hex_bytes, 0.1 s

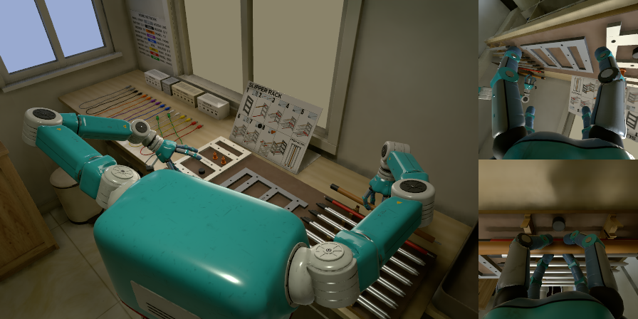R 438 852 824, -15 98 -16, 1 -16 -99, 26, tips 0 -20 122, 20 0 122, 0 20 122, -20 0 122. L -211 756 966, 75 66 -6, -61 72 34, 126, tips 0 72 123, 73 0 123, 0 -72 123, -73 0 123. Base. Camera 946, -2 61 80, 100 3 0

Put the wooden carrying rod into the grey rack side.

74C7E37F17CD76F8AAE8B800800800800800800800800800800800800800800800800800800000800800800800800800800800800800800800800800800
